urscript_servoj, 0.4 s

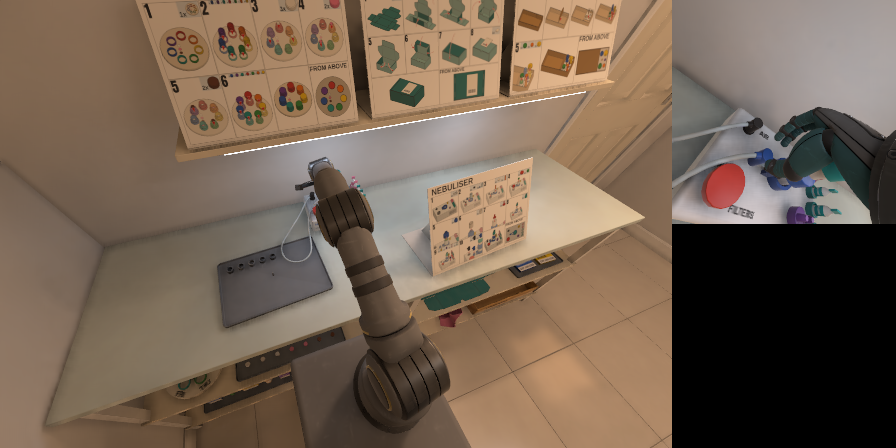R joints -9 53 -18 66 1 25 15, 686 -43 124, 2 -8 -100, 97 -24 4, 28, tips 13 19 104, 21 59 106, 7 60 105. Torso joints 586. Base. Head -19 49. Camera 14 134 735, 63 -21 -75, -32 -95 0
servoj([-0.1507, 0.9230, -0.3086, 1.1550, 0.0204, 0.4317, 0.2532])
rq_move(166)
set_thumb([0.013, 0.019, 0.104])
set_index([0.021, 0.059, 0.106])
set_middle([0.007, 0.060, 0.105])
set_torso([0.586])
set_base([0.000, 0.000, 0.0000])
set_head([-0.3293, 0.8490])

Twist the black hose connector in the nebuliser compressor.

servoj([0.0062, 0.8866, -0.0508, 1.1662, -0.0798, 0.3787, -0.2580])
rq_move(160)
set_thumb([0.013, 0.017, 0.104])
set_index([0.021, 0.060, 0.106])
set_middle([0.006, 0.060, 0.105])
set_base([0.000, 0.000, 0.0003])
